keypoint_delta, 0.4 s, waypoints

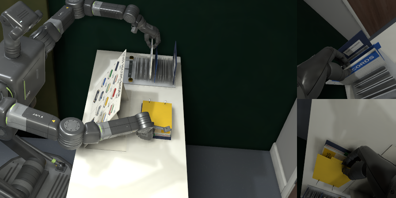R 130 1321 1243, 24 34 91, -8 94 -33, 0, tips 15 41 124, 24 52 125, 5 53 125, -10 43 56, -22 42 51. L 123 1212 1724, 9 99 7, -100 9 2, 0, tips 15 -40 124, 22 -55 125, 7 -55 125, -10 -40 59, -21 -40 53. Base. Camera 1383, 6 68 73, 100 -9 0

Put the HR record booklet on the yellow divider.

R500500500t504521491i497489496m500491495r500499500l500500500 L510460499484499500475503500t503478490i499510496m499511494r499498498l500499499 B500500500
